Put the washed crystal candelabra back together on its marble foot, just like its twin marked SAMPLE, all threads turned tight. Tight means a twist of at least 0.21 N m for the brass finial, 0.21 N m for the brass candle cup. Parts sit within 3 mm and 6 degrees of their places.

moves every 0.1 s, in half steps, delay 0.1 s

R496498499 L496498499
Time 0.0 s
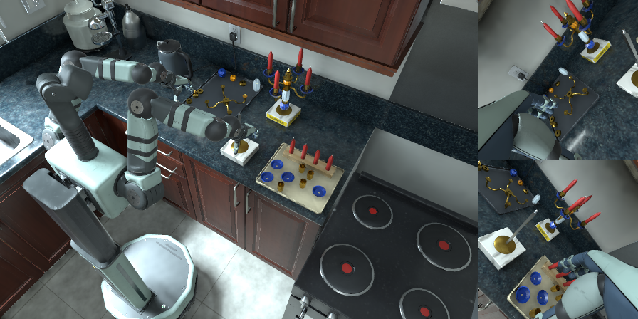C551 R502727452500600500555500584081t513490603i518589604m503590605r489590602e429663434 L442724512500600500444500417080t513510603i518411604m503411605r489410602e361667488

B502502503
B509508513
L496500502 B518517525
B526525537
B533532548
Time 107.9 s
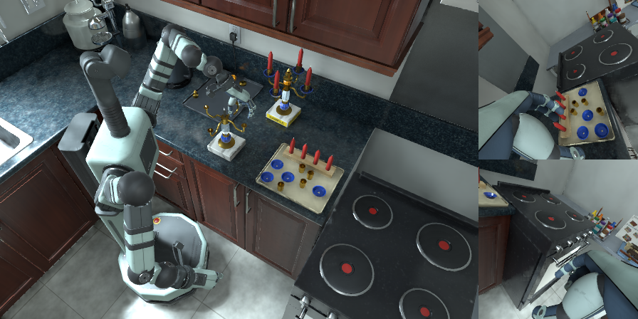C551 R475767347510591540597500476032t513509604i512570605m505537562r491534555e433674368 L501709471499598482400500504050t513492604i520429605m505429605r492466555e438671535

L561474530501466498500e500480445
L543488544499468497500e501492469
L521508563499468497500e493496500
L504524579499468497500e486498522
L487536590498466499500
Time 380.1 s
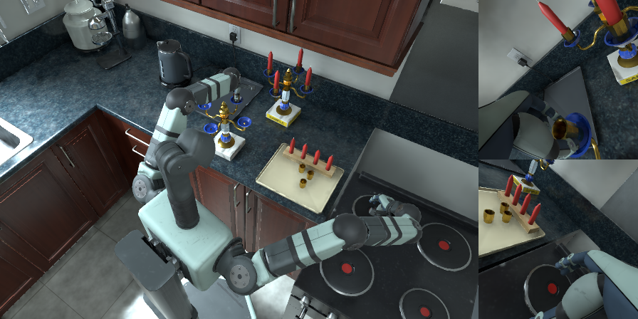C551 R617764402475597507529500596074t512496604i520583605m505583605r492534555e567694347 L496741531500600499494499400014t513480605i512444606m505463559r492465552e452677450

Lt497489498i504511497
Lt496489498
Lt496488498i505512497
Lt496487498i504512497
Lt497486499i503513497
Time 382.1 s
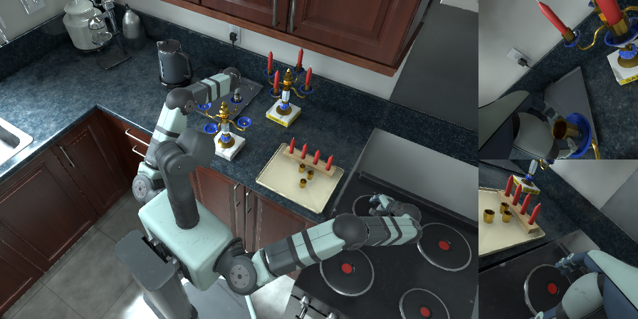C551 R617764402475597507529500596074t512496604i520583605m505583605r492534555e567694347 L496741532500600499494499400014t513480605i513444606m505463559r492465552e452677450

Lt496489498i503511497
Lt496488498i505512497
Lt496487498
Lt497486498i504513496
Lt498486498
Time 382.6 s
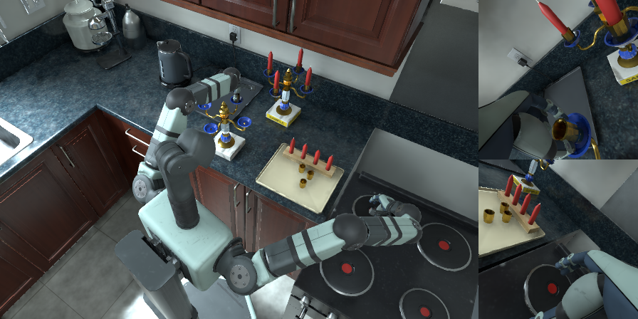C551 R617764402475597507529500596074t512496604i520583605m505583605r492534555e567694346 L496741531500600499494499400012t506479605i520446606m505463559r492465552e452677450

Lt500486499i500513497
Lt497498500i503502500
Lt496501500i504499500
Lt496502500i504498500
Lt500504500i500496500
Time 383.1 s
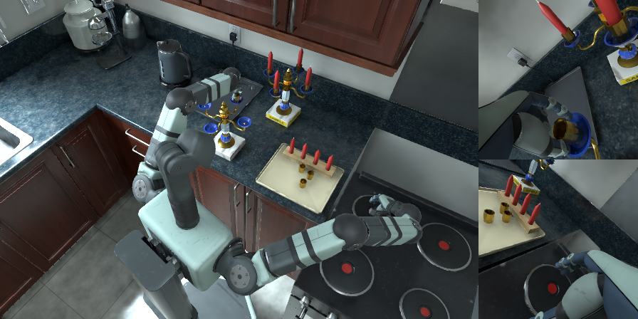C551 R617764402475597507529500596074t512496604i520583605m505583605r492534555e567694347 L496741531499600499494499400009t498477605i527448605m505463559r492465552e452677450

Lt506506500i493493500
Lt513507500i487493500
Lt514505500i486495500
Lt510501499i491500499
Lt505494499i497507499
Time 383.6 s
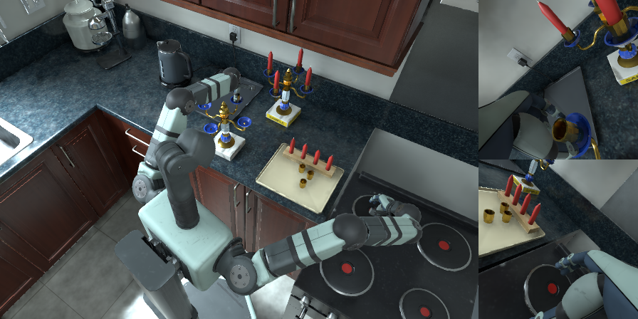C551 R617764402475597507529500596074t512496604i520583605m505583605r492534555e567694347 L496741531499600499494499400020t511484605i514440606m505463559r492465552e452677450

Lt502488498i501512498
Lt501488498i501512498
Lt498489498i501511498
Lt497489498i502511497
Lt497489498i504511497
Lt496488498i504512497
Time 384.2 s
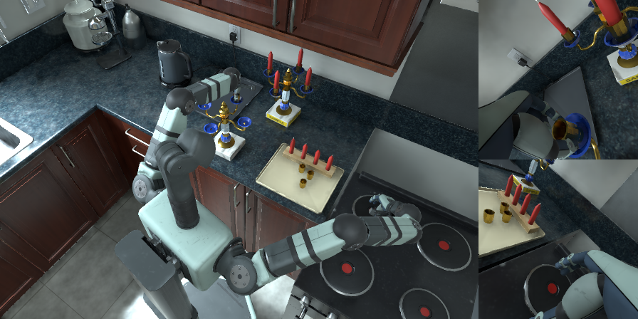C551 R617764402475597507529500596074t512496604i520583605m505583605r492534555e567694347 L496741531500600499494499400014t511480605i513444605m505463559r492465552e452677450

Lt496487498i505512497
Lt496486498i504512497
Lt498486498i503513497
Lt499486499i500513497
Lt501486499
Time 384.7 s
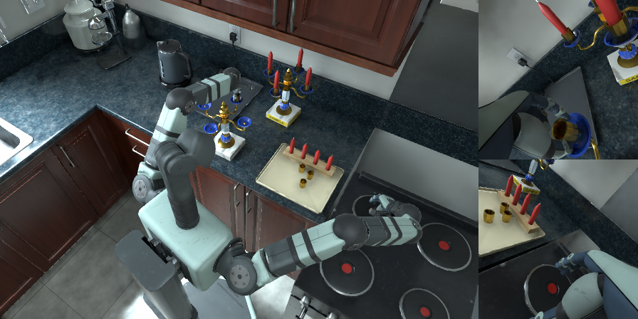C551 R617764402475597507529500596074t512496604i520583605m505583605r492534555e567694347 L496741531500600499494499400009t503477605i523448606m505463559r492465552e452677450

Lt496499500i503500500
Lt495502500i504498500
Lt498503500i503496500
Lt504505500i497494500
Lt511507500i490493500
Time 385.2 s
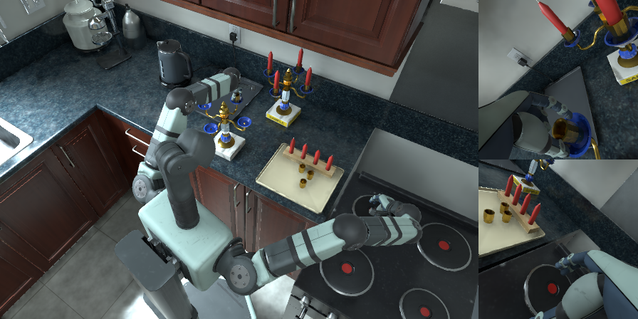C551 R617764402475597507529500596074t512496604i520583605m505583605r492534555e567694346 L495741532499600499494499400011t497478605i528446606m505463559r492465552e452677450

Lt515506500i486494500
Lt512503499i489498499
Lt507497499i495504499
Lt502490498i499510498
Lt501487498i501513498
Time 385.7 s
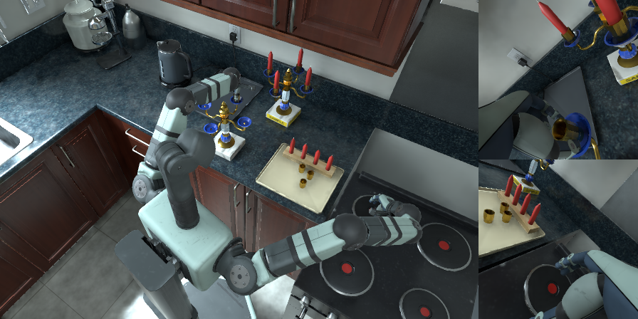C551 R617764402475597507529500596074t512496604i520583605m505583605r492534555e567694347 L496741531499600499494499400017t514482605i513442605m505463559r492465552e452677450

Lt498489498
Lt497490498
Lt497490498i503511497
Lt496489498i504511497
L496500499t496488498i505512497
Lt496487498i504512497
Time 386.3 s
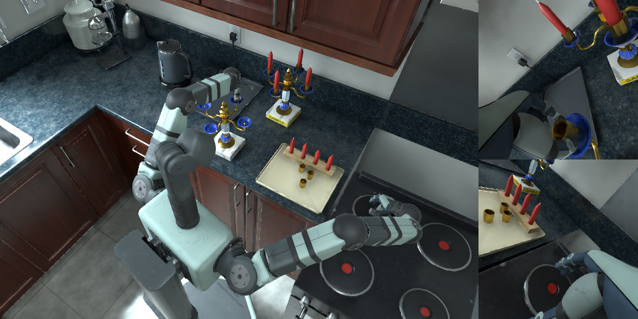C551 R617764402475597507529500596074t512496604i520583605m505583605r492534555e567694347 L496741532500600499494499400014t511480605i515444605m505463559r492465552e452677450

Lt497486498i503513497
Lt498486499i501513497
Lt500486499i500512497
Lt496498500i503501500
Lt495501500i504498500
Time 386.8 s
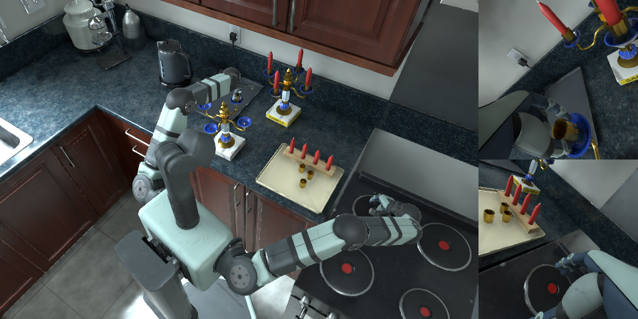C551 R617764402475597507529500596074t512496604i520583605m505583605r492534555e567694347 L496741531500600499494499400008t501476605i524449606m505463559r492465552e452677450

Lt496502500i503497500
Lt501504500i499495500
Lt508506500i492493500
Lt514507500i487494500
Lt514505500i487496500
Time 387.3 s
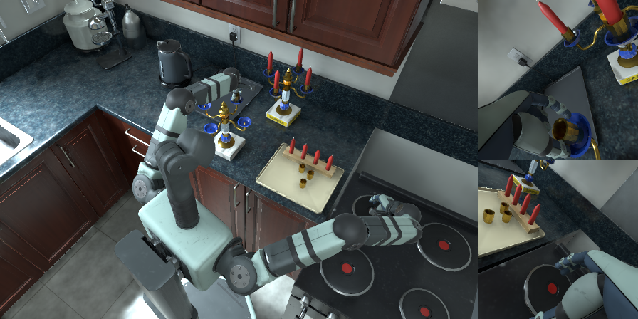C551 R617764402475597507529500596074t512496604i520583605m505583605r492534555e567694347 L495741532499600499494499400014t500480605i525443606m505463559r492465552e452677451

Lt509500499i492502499
Lt505493499i498508499
Lt502488498i501513498
Lt498488498i502512498
hold
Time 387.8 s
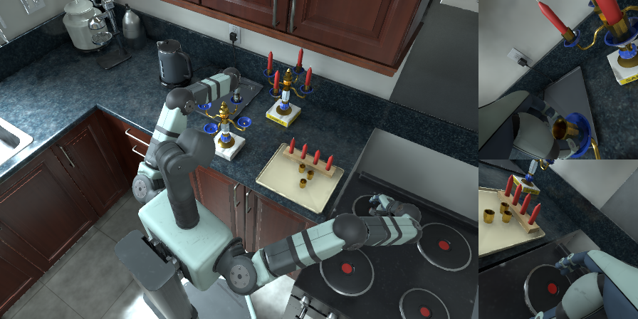C551 R617764402475597507529500596074t512496604i520583605m505583605r492534555e567694347 L495741532500600499494499400015t514481605i513444606m505463559r492465552e452677450

Lt497489498i502511497
Lt496489498i503511497
L496500499t496488498i504512497
Lt495487498i504512497
Lt496486498i504513497
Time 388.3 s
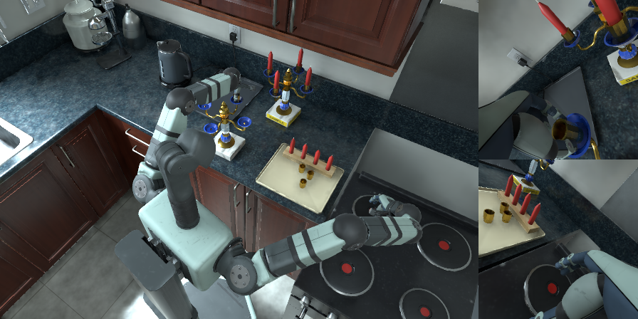C551 R617764402475597507529500596074t512496604i520583605m505583605r492534555e567694346 L496741531500600499494499400013t509480605i517445606m505463559r492465552e452677450

Lt497486498
Lt499486498i500513496
Lt496497500i503503500
Lt496500500i504500500
Lt496502500i505498500
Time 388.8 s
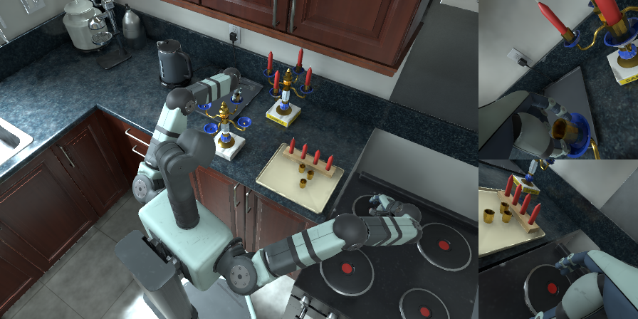C551 R617764402475597507529500596074t512496604i520583605m505583605r492534555e567694346 L496741531499600499494499400008t499476605i525448606m505463559r492465552e452677450

Lt499503500i501497499
Lt505506500i495494500
Lt512507500i488493500
Lt515506500i486495500
Lt511502500i490499500
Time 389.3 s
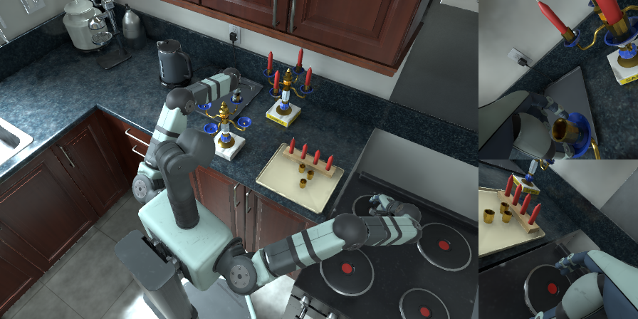C551 R617764402475597507529500596074t512496604i520583605m505583605r492534555e567694347 L495741532499600499494499400018t505483605i519441606m505463559r492465552e452677451

Lt506495499i496505499
Lt502489498i500511498
Lt501487498i501513498
Lt498489498
Lt497490498i502511497
Lt497489498i504511497
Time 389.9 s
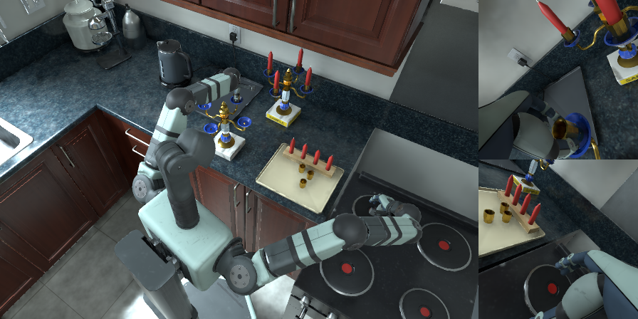C551 R617764402475597507529500596074t512496604i520583605m505583605r492534555e567694347 L496741532500600499494499400014t513480605i512444606m505463559r492465552e452677451

Lt496489498
Lt496487498i504511497
Lt496486498i504512497
Li503513497
Lt499486499i502513497
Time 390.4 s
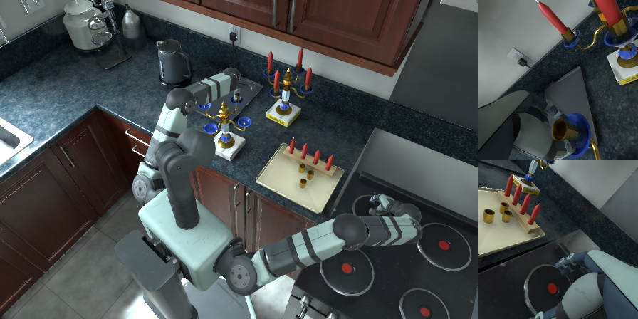C551 R617764402475597507529500596074t512496604i520583605m505583605r492534555e567694346 L496741531500600499494499400012t506479605i519445606m505463559r492465552e452677450

Lt500486499
Lt496498500i503501500
Lt495501500i504498500
Lt497503500i503497500
Lt502505500i498495500
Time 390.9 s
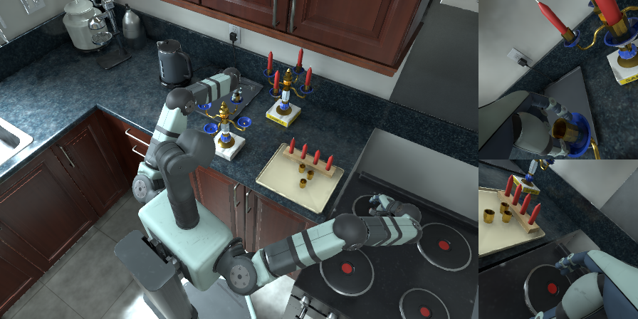C551 R617764402475597507529500596074t512496604i520583605m505583605r492534555e567694347 L496741531499600499494499400009t498477605i527448606m505463559r492465552e452677450

Lt510506500i491493500
Lt515506500i486494500
Lt513503499i488497499
Lt508498499i493502499
Lt503492499i498509499
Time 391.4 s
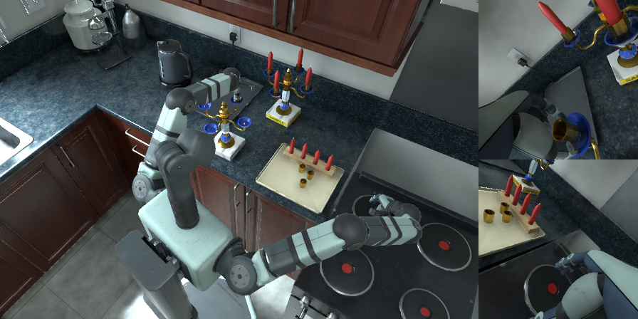C551 R617764402475597507529500596074t512496604i520583605m505583605r492534555e567694347 L496741532499600499494499400019t511483605i515440606m505463559r492465552e452677451

Lt501488498i501512498
Lt498489498i502512498
hold
Lt497490498i503511497
Lt496489498i503511497
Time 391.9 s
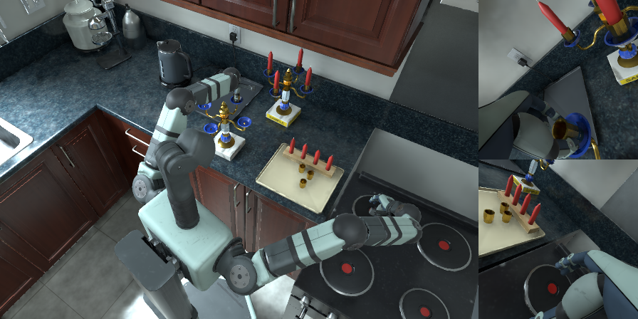C551 R617764402475597507529500596074t512496604i520583605m505583605r492534555e567694347 L496741532500600499494499400014t513480605i513444606m505463559r492465552e452677451

Lt496488498i504512497
Lt496487498i504512497
Lt497486498i504512497
Lt498486499i502513497
Lt500486499
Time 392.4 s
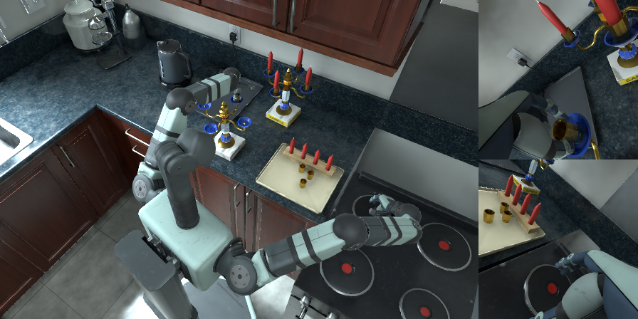C551 R617764402475597507529500596074t512496604i520583605m505583605r492534555e567694346 L496741531500600499494499400011t505478605i521446606m505463559r492465552e452677450

Lt496497500i503502500
Lt495500500i504499500
Lt496502499i505498499
Lt500504499i500496499
Lt507506500i494494500
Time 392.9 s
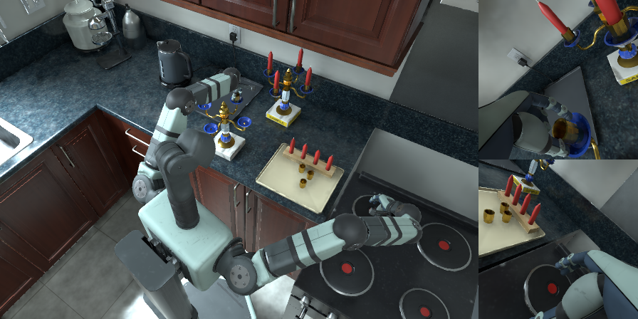C551 R617764402475597507529500596074t512496604i520583605m505583605r492534555e567694347 L496741531499600499494499400009t497477605i527447606m505463559r492465552e452677450

Lt513507500i487493500
Lt515506500i487495500
Lt510501500i491500500
Lt505494499i497507499
Lt501488498i500512498
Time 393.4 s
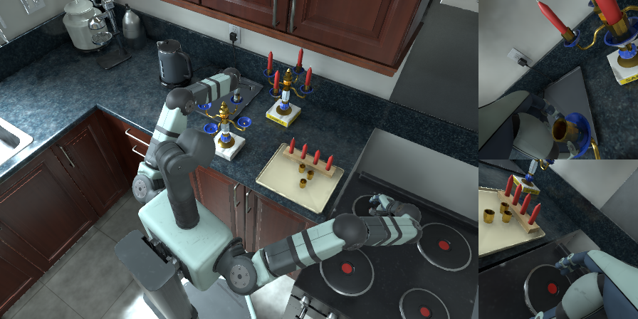C551 R617764402475597507529500596074t512496604i520583605m505583605r492534555e567694347 L496741531499600499494499400020t512484605i513440605m505463559r492465552e452677451

Lt501487498i501512498
Lt498489498
Lt497489498i502511497
Lt497489498i504511497
Lt496488498
Lt496487498i505512497
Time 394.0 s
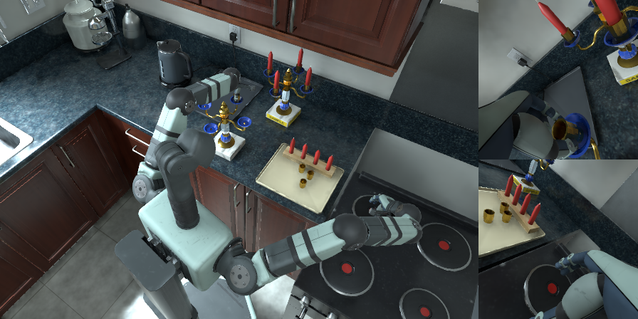C551 R617764402475597507529500596074t512496604i520583605m505583605r492534555e567694346 L496741532500600499494499400014t511480605i514444605m505463559r492465552e452677451

Lt496486498i504512497
Lt497486498i503513497
Lt499486499i501513497
Lt501486499
Lt496499500i503500500
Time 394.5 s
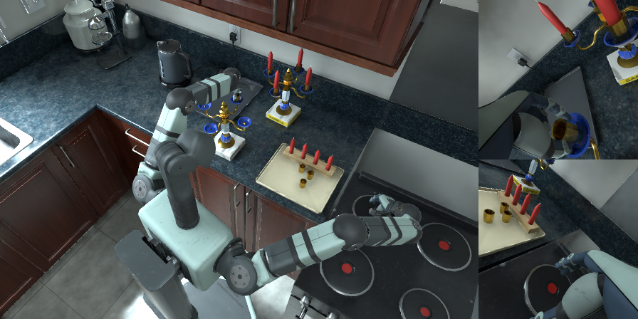C551 R617764402475597507529500596074t512496604i520583605m505583605r492534555e567694347 L496741531499600499494499400009t502477605i524448606m505463559r492465552e452677450

Lt495502500i504497500
Lt497503500i502496500
Lt504505500i497494500
Lt511507500i489493500
Lt515506500i485494500
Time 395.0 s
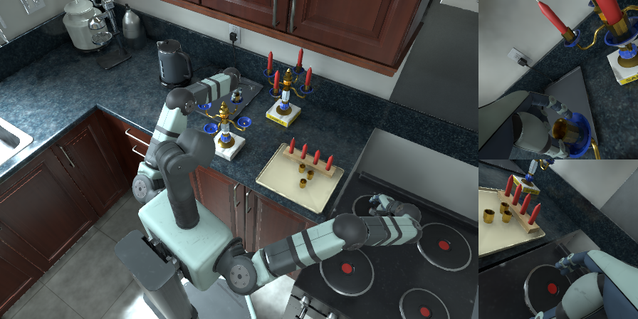C551 R617764402475597507529500596074t512496604i520583605m505583605r492534555e567694347 L495741532499600499494499400012t498479605i527445605m505463559r492465552e452677451

Lt512503499i489498500
Lt507497499i495504499
Lt503491498i500510498
Lt501488498i501513498
Lt498489498
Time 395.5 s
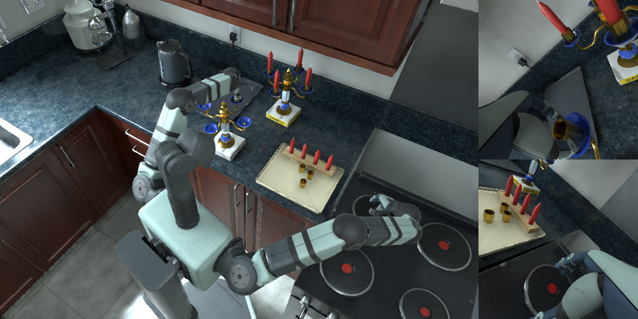C551 R617764402475597507529500596074t512496604i520583605m505583605r492534555e567694347 L496741532499600499494499400015t513481604i513443605m505463559r492465552e452677451

hold
Lt497489498i503511497
Lt496489498i504511497
Lt495488498i505512496
Lt496487498i505512496
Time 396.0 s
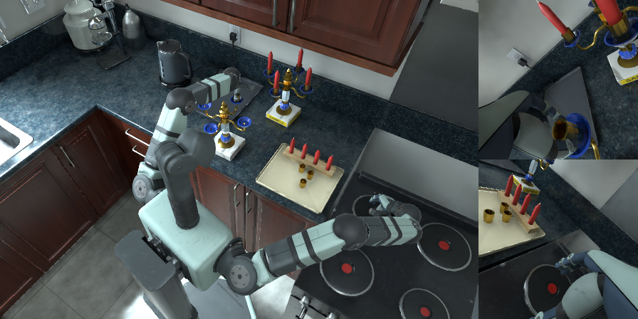C551 R617764402475597507529500596074t512496604i520583605m505583605r492534555e567694347 L496741532500600499494499400014t509480605i516445606m505463559r492465552e452677450

Lt497486499i504512497
Lt499486498i502512497
Lt500486498i499512497
Lt496498500i502501500
L497500500t495501500i503498500
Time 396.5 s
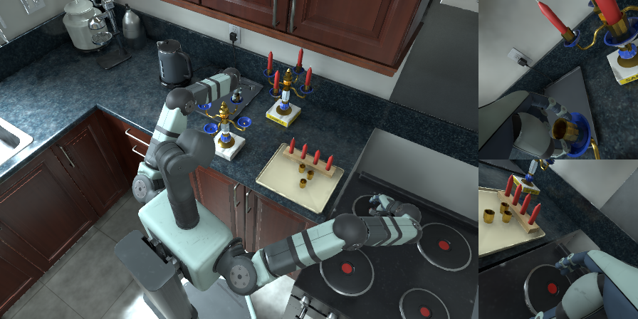C551 R617764402475597507529500596074t512496604i520583605m505583605r492534555e567694347 L496741531499600499494499400007t500476604i525449605m505463559r492465552e452677450

Lt496503500i503497500
Lt501505500i499495500
Lt509507500i493493500
Lt515507500i487494500
Lt514505500i487496500
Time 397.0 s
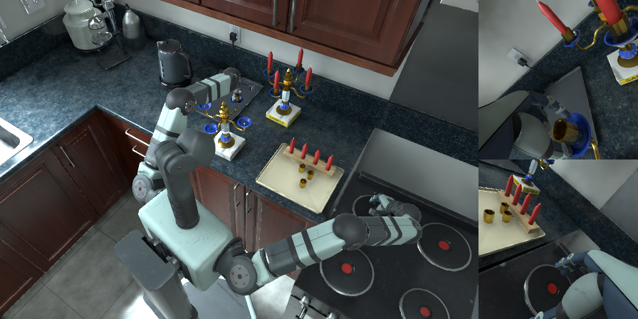C551 R617764402475597507529500596074t512496604i520583605m505583605r492534555e567694347 L496741532499600499494499400016t502482605i523442605m505463559r492465552e452677451

Lt509499500i492502500
Lt504492499i498508499
Lt502487498i501512498
Lt498488498i501512498
hold
Lt497489498i503511497
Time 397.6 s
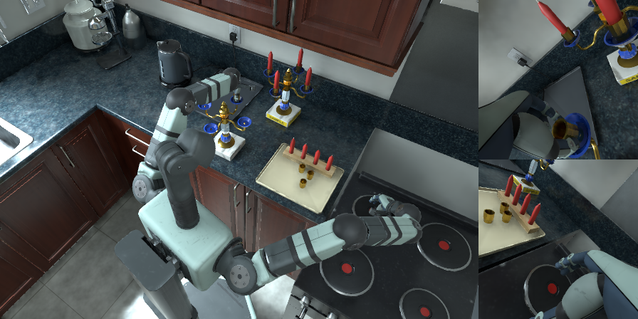C551 R617764402475597507529500596074t512496604i520583605m505583605r492534555e567694347 L496741532500600499494499400014t513480605i512444606m505463559r492465552e452677451

L496500499t496489498
Lt496488498i505512497
Lt495487498i504512497
Lt496486498i504513497
Lt497486498
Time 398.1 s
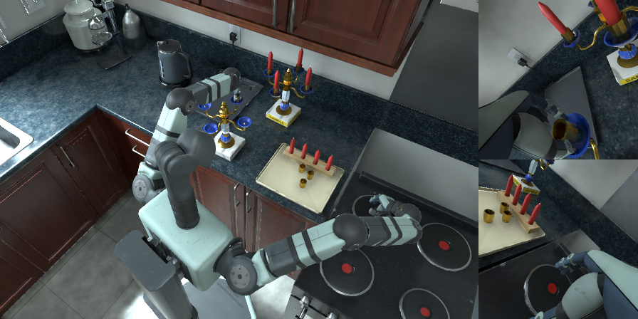C551 R617764402475597507529500596074t512496604i520583605m505583605r492534555e567694346 L496741531500600499494499400012t507479605i520445606m505463559r492465552e452677451

Lt499486498i500513496
Lt496497500i503502500
Lt495499500i504500500
Lt495501500i504498500
Lt498502500i501496500
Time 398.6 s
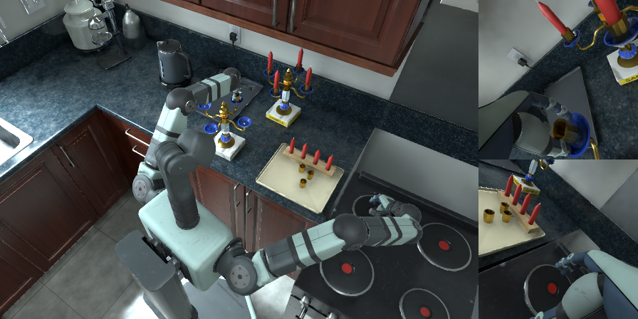C551 R617764402475597507529500596074t512496604i520583605m505583605r492534555e567694347 L496741531499600499494499400009t498477605i527448606m505463559r492465552e452677451

Lt505505500i495494500
Lt512507500i488493500
Lt515506499i485495499
Lt511502499i490499500
Lt506496499i496505499
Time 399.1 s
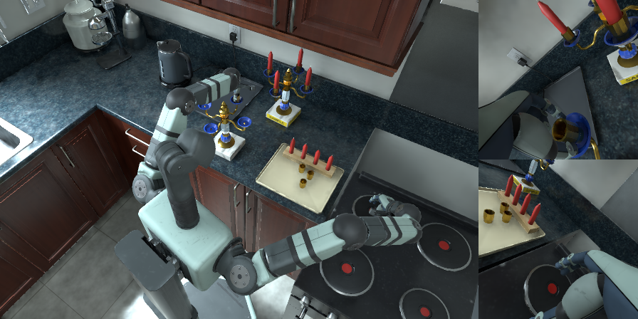C551 R617764402475597507529500596074t512496604i520583605m505583605r492534555e567694347 L496741532499600499494499400020t510484605i514440605m505463559r492465552e452677451

Lt502490499i500511499
Lt501487498i502513498
Lt498489498
Lt497490498i502511497
Lt497489498i503511497
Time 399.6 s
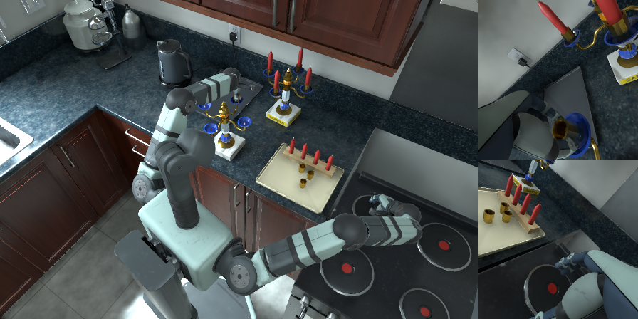C551 R617764402475597507529500596074t512496604i520583605m505583605r492534555e567694347 L496741532500600499494499400014t513480605i513444606m505463559r492465552e452677451

Lt496489498i504511497
Lt496487498i505511497
Lt496486498i504512497
Li502513497
Lt499486499i501513497
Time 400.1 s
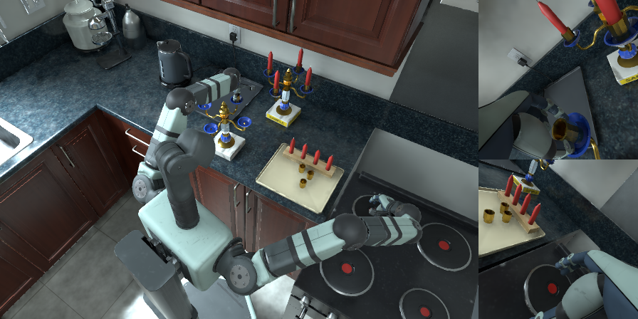C551 R617764402475597507529500596074t512496604i520583605m505583605r492534555e567694347 L496741531500600499494499400011t504478605i521446606m505463559r492465552e452677451

hold
Lt496498500i503501500
Lt495501500i504498500
Lt497502500i503497500
Lt502505500i498494500
